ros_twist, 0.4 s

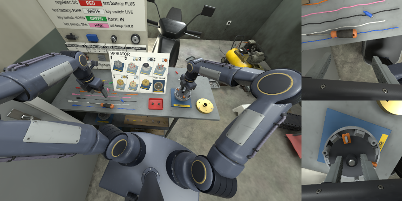R 519 -80 97, 0 0 -100, -81 -58 0, 34. L 273 403 202, 0 0 -100, -3 -100 0, 80. Base. Head 17 59. Camera 38 21 676, 50 15 -85, 29 -96 0

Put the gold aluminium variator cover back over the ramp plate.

right_twist: {linear: {x: -0.001, y: -0.002, z: 0.041}, angular: {x: 0.00, y: 0.00, z: 0.00}}
right_gripper: {position: 0.048}
left_twist: {linear: {x: 0.000, y: 0.000, z: 0.000}, angular: {x: 0.00, y: 0.00, z: 0.00}}
left_gripper: {position: 0.080}
cmd_vel: {linear: {x: 0.000, y: 0.000}, angular: {z: 0.000}}
head: {pan: 0.00, tilt: 0.00}
